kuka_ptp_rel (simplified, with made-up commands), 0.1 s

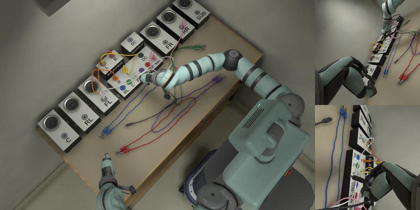R joints 91 30 -65 83 65 -91 52, 655 -14 134, 31 -40 -86, 79 61 0, 0, tips 15 32 91, 16 46 92, 6 38 53. L joints 85 122 -77 119 138 -33 -19, 475 387 230, 23 -13 -97, -84 48 -26, 12, tips 14 -22 90, 14 -57 91, 5 -37 62. Torso joints 160. Base. Camera 216 390 1421, 23 -25 -94, -73 -68 0

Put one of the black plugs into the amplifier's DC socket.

R: PTP_REL {A1 -0.66, A2 1.95, A3 -0.54, A4 1.77, A5 -2.44, A6 2.60, A7 -3.65}
L: GRIP(12.6)
